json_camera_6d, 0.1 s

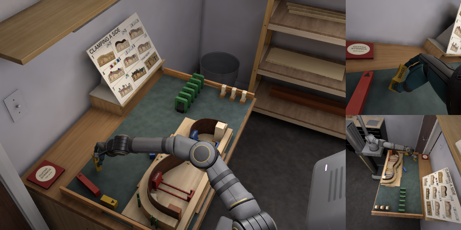R -309 181 1285, -40 76 51, -38 -65 66, 30, tips 13 11 105, 13 69 106, 5 37 53. Base. Camera 1105, 1 -72 -69
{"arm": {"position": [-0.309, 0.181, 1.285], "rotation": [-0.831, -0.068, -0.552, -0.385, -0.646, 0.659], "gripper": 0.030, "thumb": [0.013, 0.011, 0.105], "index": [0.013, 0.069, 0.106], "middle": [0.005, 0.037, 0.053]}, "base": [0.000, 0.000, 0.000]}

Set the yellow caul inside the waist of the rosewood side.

{"arm": {"position": [-0.274, 0.150, 1.261], "rotation": [-0.856, -0.115, -0.505, -0.313, -0.662, 0.681], "gripper": 0.015, "thumb": [0.015, 0.037, 0.099], "index": [0.015, 0.043, 0.100], "middle": [0.005, 0.038, 0.053]}, "base": [0.000, 0.000, 0.000]}
